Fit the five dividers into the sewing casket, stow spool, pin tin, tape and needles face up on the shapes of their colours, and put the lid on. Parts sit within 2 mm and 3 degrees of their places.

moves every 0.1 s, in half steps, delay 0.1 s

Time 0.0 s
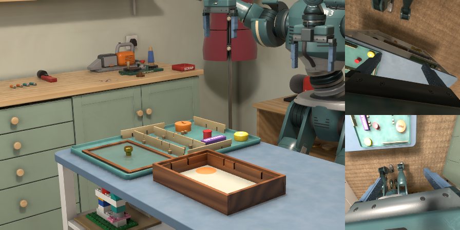C513 R545545722499600501428499570110e530503794 L609565650500600500572500431110e678519623

hold
B500501497
B502503489
B504506479
B505510468
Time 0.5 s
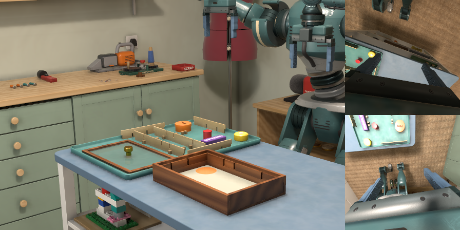C513 R545545724499600501430499572110e532503796 L606565649500600500570500428110e674519621

B507513459
B509515450
B510517442
B511519435
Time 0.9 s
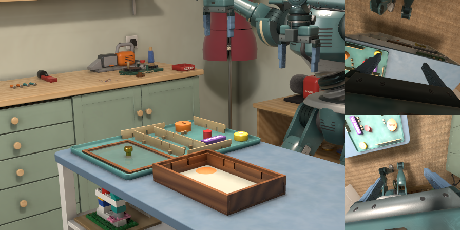C513 R544545732499600501442499582110e542503805 L594565649500600500558500419110e657519611

B512521430
B513522426
B514522423
B514522422
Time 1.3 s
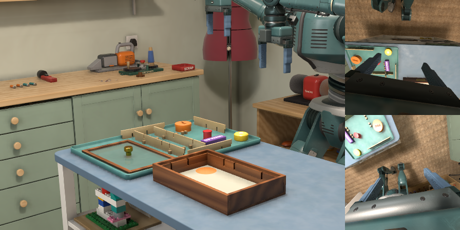C513 R546545743499600501459499591110e556503814 L578565652500600500541500409110e636519603

B514523423
B513522425
B513521428
B512520432
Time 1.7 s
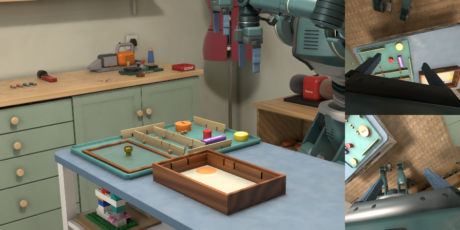C513 R550545756500600501484499599110e581503823 L558565660500600500516500401110e597519598

B511518438
B509516446
B508514454
B506511463
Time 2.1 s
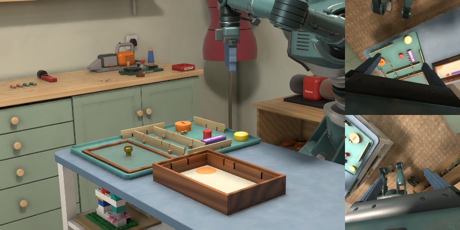C513 R555545765500600501502499600110e597503825 L546565669500600500499500400110e575519600

B504508473
B503505483
hold
hold
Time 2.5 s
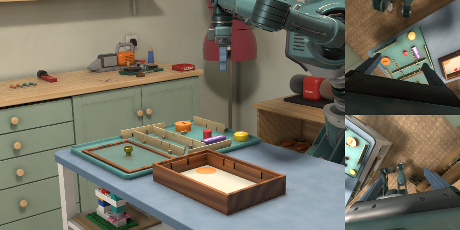C513 R557545767500600501507499600110e603503825 L543565672500600500493500400110e567519602

hold
hold
hold
hold
L496504498500492500460
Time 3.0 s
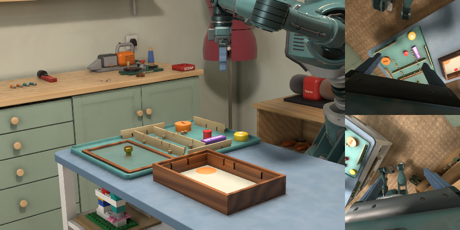C513 R557545767500600501507499600110e603503825 L543565672500600500493500400110e567519602

L493508497500480500460
L485516493500462500460
L478522490500446500460
L469530486500436500460
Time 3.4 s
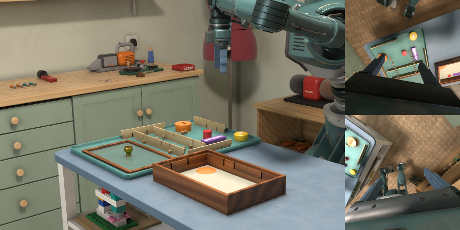C513 R557545767500600501507499600110e603502825 L541567671500600500515500401085e567520602

L461538485500430500460
L455546482500428500460e498508499
L453550479500428500460
L451548478499428502500
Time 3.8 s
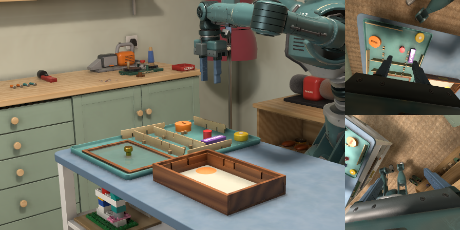C513 R557545767500600501507499600110e603503825 L532576667500600500563500422049e567522601

L452550480499428502500
L452550480499428502500
L450550480502428501500
L450550480502428501500
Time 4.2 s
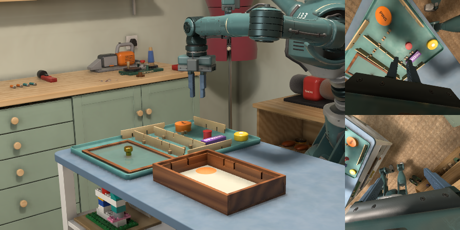C513 R557545767500600501507499600110e603503825 L519589662500600500597500474023e564528603

L453550479499430502500
L456546480499428502500e487516514
L459540484500428500500e490512513
L466534487500434500500e489508515
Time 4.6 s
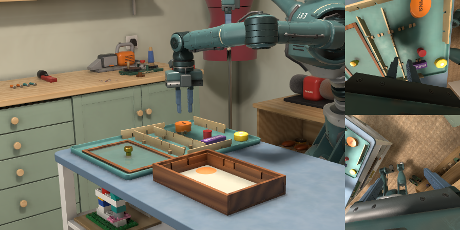C513 R557545767500600501507499600110e603502825 L510599657500600500596500529023e561532606

L474526490499442502500e494510508
L484518493499458502500e495508506
L491510496500474500500
L495504498500488500500
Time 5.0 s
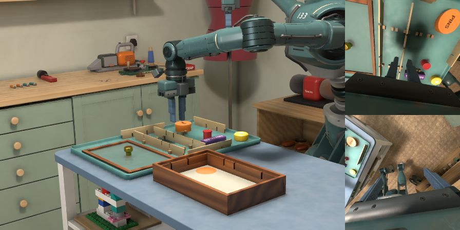C513 R557545767500600501507499600110e603503825 L505603655500600500581500559023e560533608

hold
hold
hold
hold
L503520503502500501500
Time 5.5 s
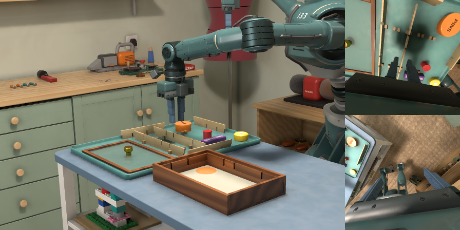C513 R557545767500600501507499600110e603503825 L505604655500600499580500560023e560534608

L504542506
L503548503
L501542503
L502538501
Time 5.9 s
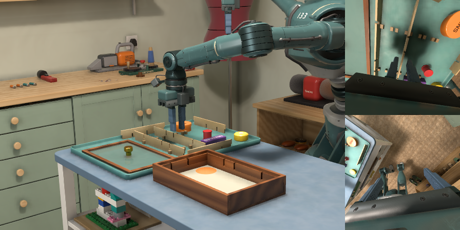C513 R557545767500600501507499600110e603503825 L506612656500600500580500560023e559537608

L500532500
L500520500
L500506500
hold
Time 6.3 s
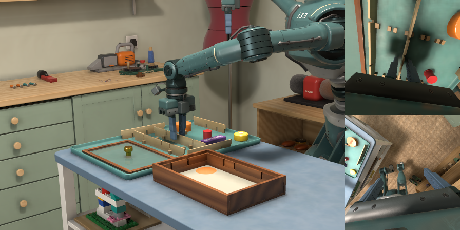C513 R557545767500600501507499600110e603503825 L506617656500600500580500560023e559540609

L501500498500498500477
hold
L500500500
hold
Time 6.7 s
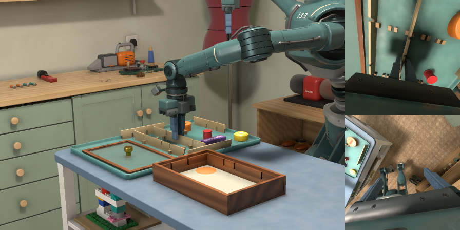C513 R557545767500600501507499600110e603503825 L506617656500600500580500561004e559540609

hold
hold
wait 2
L500484500
L500466500
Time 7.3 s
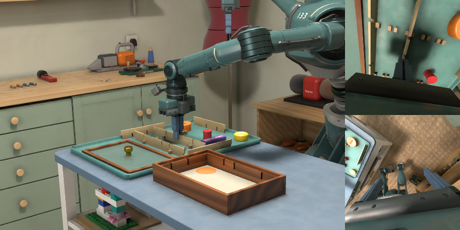C513 R557545767500600501507499600110e603503825 L506617656500600500580500561003e559539609

L500442496
L503430488500498500500
L510442467
L518464440
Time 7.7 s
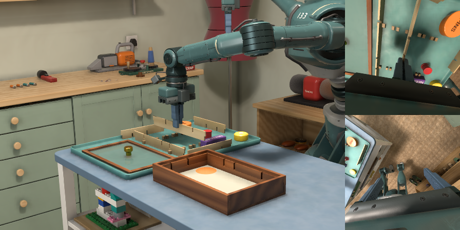C513 R557545767500600501507499600110e603503825 L506604654499600500579500561003e562534604

L524484412
L530494395e560496435
L534500386e569498435
L536500382e574502439
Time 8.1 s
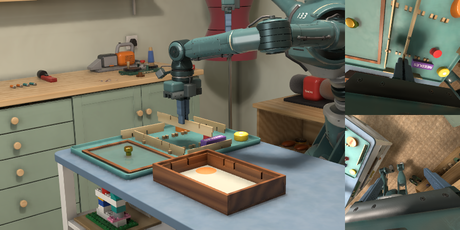C513 R557545767500600501507499600110e603502825 L511601637499600501579500561003e571533594

L534500381
L533500383
L533500383
L535500384
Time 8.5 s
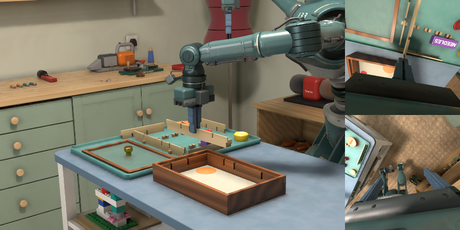C513 R557545767500600501507499600110e603503825 L519601611499600501579500561003e587535582

L535500384
L534500386
L534500386
L531500391
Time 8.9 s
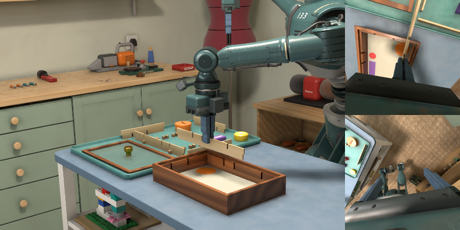C513 R557545767500600501507499600110e603502825 L528601583499600501579500561003e603538575

L525500410
L519502434
L511506461
L506510483
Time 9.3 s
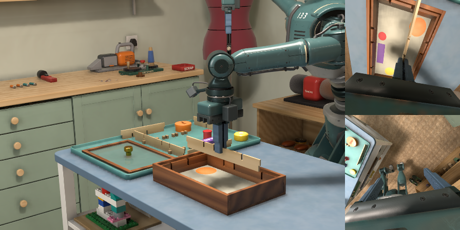C513 R557545767500600501507499600110e603502825 L533601566500600501579500561003e607539574

L502508496
L500504500
hold
hold
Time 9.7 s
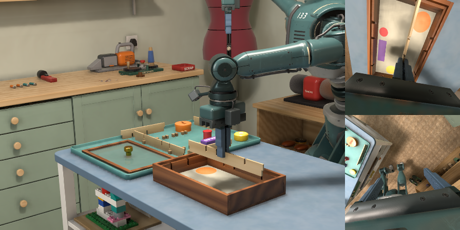C513 R557545767500600501507499600110e603502825 L534603564500600500579500561003e607539574

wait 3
L496504505500502500500
L494510508
L494512508500502500500
L492512507
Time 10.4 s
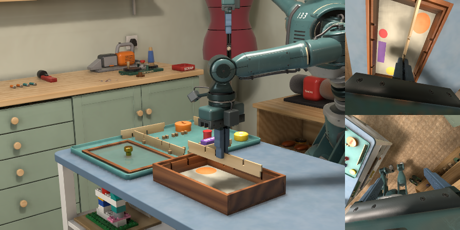C513 R557545767500600501507499600110e603502825 L533604565500600500580500560003e606539574

L496514505496500498500
L499518502495500496500
L500520500497500497500
L500522500498500499500
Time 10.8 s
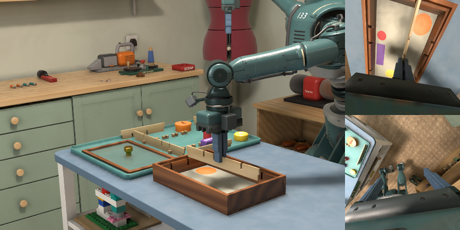C513 R557545767500600501507499600110e603502825 L532607566501600499580500560003e604539575

L500520500
L500516500
L500516500
L500514500
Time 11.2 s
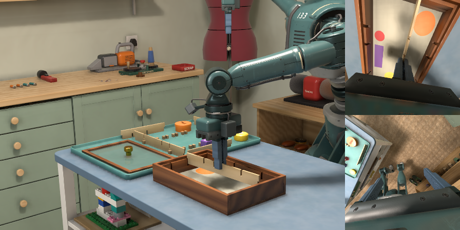C513 R557545767500600501507499600110e603502825 L532612566502600498580500560003e603540575

L499510502
L498508504
L499508502502500501500
L500512500504500502500
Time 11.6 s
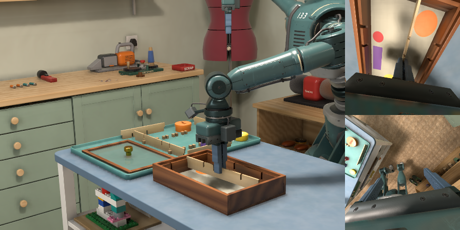C513 R557545767500600501507499600110e603502825 L532614566501600498580500560003e603540575

L500512500504500502500
L500510500503500503500
Re500500500 L500510500e500494500
L500510500
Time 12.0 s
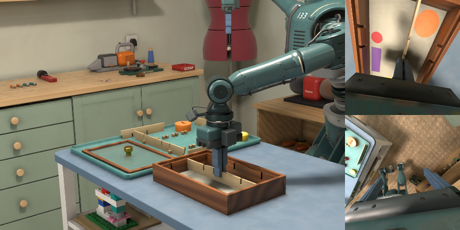C513 R557545767500600501507499600110e603502825 L532616566500600500580500560003e603541575

L500506500
hold
hold
L500504500501500498511
L501502498
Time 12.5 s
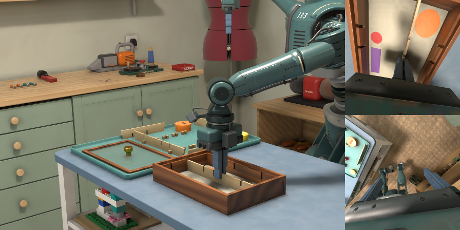C513 R557545767500600501507499600110e603502825 L532617566499600500580501560003e602540575

L501488498498500499500
L500468500498500499510
L498452504
L496446509
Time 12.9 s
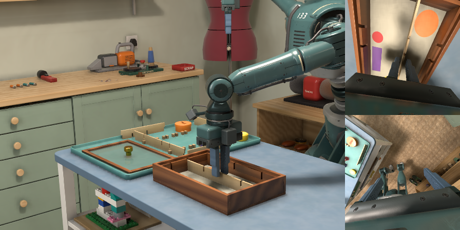C513 R557545767500600501507499600110e603502825 L532613566500600500580500560023e604539575

L484462530
L471484555
L456496579500500500500
L446498596
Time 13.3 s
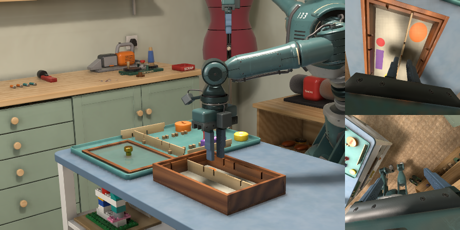C513 R557545767500600501507499600110e603502825 L528606572500600500580500560023e601538576

L441496607
L442496610e432486535
L443498608
L441496607
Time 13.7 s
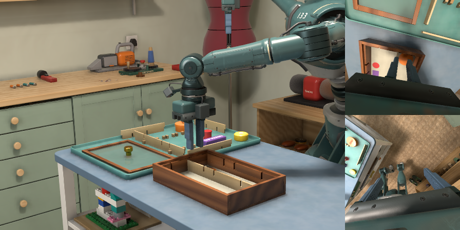C513 R557545767500600501507499600110e603503825 L516606595500600500580500560023e587536582

L442496610
L442496610
L441498607
L442496605
